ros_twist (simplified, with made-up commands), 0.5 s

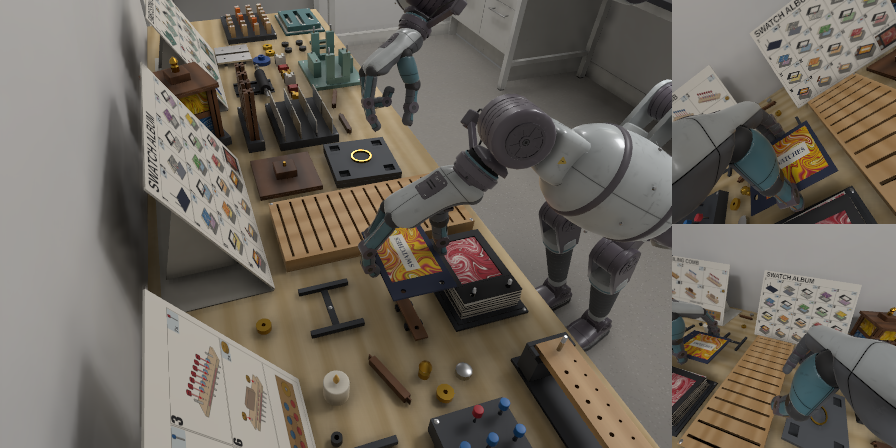R 776 -104 173, 8 42 -91, 98 -18 0, 27, tips 21 25 153, 22 91 155, 9 54 93. L 908 165 102, 3 -2 -100, -98 17 -3, 100, tips 20 3 154, 30 -117 155, 6 -118 155. Base. Camera 1245 590 650, -33 -66 -67, -89 45 -1

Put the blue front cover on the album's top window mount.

right_twist: {linear: {x: 0.000, y: 0.000, z: 0.000}, angular: {x: 0.00, y: 0.00, z: 0.00}}
right_gripper: {position: 0.027}
right_thumb: {thumb_x: 0.000, thumb_y: 0.000, thumb_z: 0.000}
right_index: {index_x: 0.000, index_y: 0.000, index_z: 0.000}
right_middle: {middle_x: 0.000, middle_y: 0.000, middle_z: 0.000}
left_twist: {linear: {x: -0.200, y: 0.049, z: -0.002}, angular: {x: -0.05, y: 0.00, z: 0.01}}
left_gripper: {position: 0.085}
left_thumb: {thumb_x: 0.000, thumb_y: 0.000, thumb_z: 0.000}
left_index: {index_x: 0.000, index_y: 0.000, index_z: 0.000}
left_middle: {middle_x: 0.000, middle_y: 0.000, middle_z: 0.000}
cmd_vel: {linear: {x: 0.000, y: 0.000}, angular: {z: 0.000}}
